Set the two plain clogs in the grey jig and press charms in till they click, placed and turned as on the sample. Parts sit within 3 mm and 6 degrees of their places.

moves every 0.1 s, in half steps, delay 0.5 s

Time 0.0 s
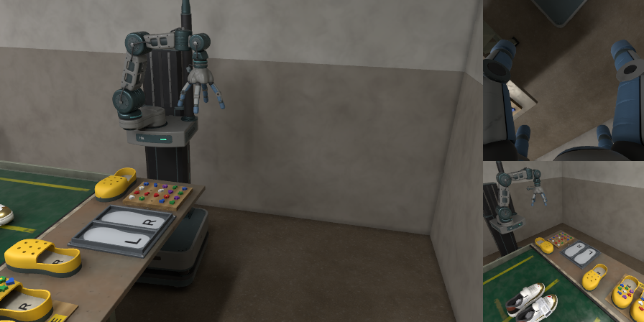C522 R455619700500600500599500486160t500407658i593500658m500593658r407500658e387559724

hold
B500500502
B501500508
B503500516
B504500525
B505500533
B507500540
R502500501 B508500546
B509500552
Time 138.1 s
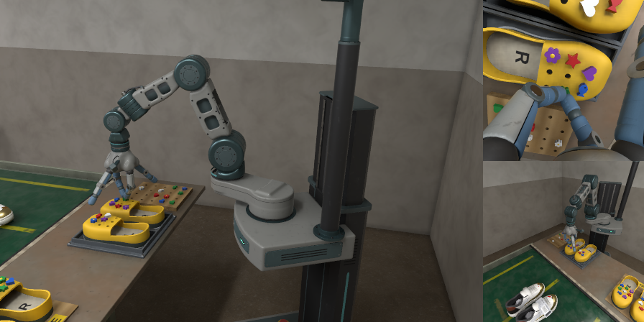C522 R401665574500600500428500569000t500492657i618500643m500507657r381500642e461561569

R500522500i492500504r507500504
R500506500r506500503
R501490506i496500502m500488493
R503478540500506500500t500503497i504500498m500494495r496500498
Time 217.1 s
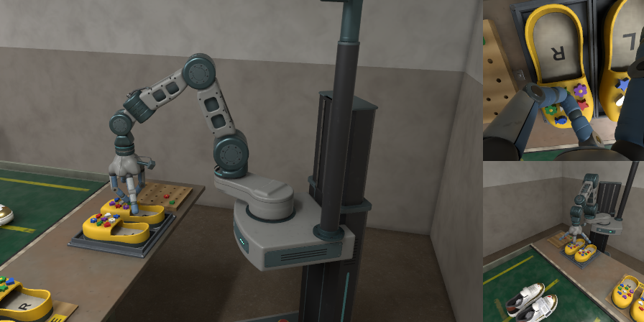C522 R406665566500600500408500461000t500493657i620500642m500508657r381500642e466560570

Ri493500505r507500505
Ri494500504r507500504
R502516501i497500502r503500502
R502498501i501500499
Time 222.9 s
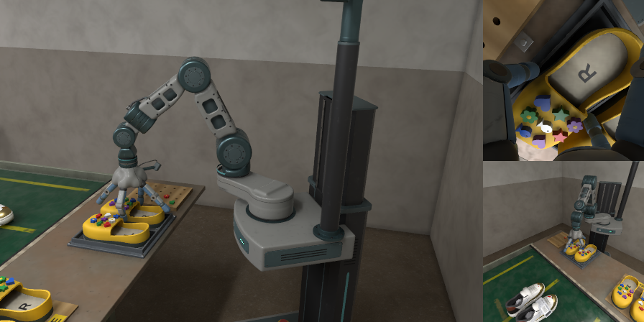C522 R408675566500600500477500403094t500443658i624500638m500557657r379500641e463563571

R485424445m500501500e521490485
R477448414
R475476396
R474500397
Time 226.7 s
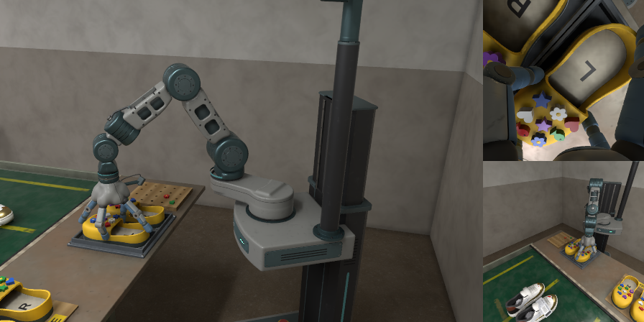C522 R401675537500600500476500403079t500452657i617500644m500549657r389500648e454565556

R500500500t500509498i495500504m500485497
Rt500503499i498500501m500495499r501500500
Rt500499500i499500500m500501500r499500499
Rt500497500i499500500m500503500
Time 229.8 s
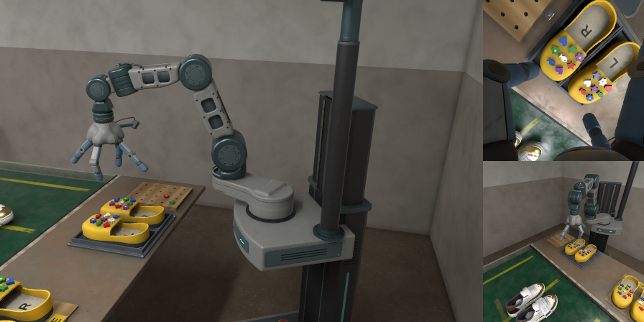C522 R393638563500600500476500403094t500443657i624500638m500556657r376500638e464560568

hold
hold
hold
hold
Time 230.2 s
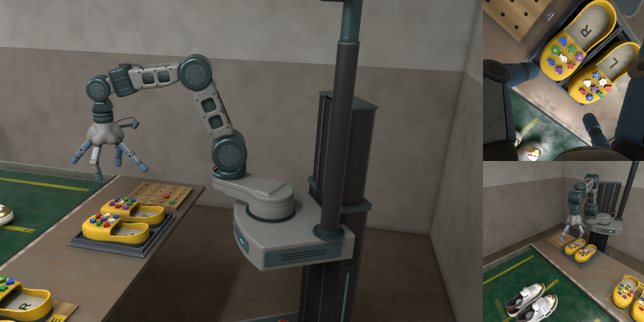C522 R393638563500600500476500403094t500443657i624500638m500556657r376500638e464560568

hold
hold
hold
hold
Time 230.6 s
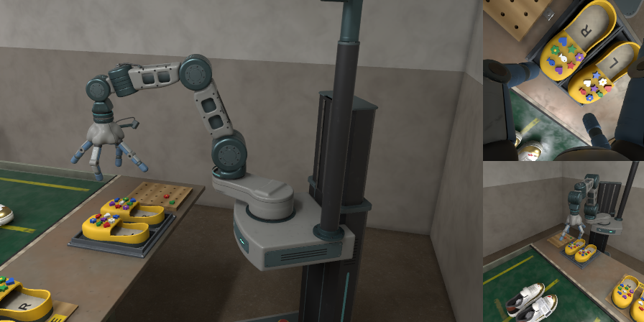C522 R393638563500600500476500403094t500443657i624500638m500556657r376500638e464560568

done
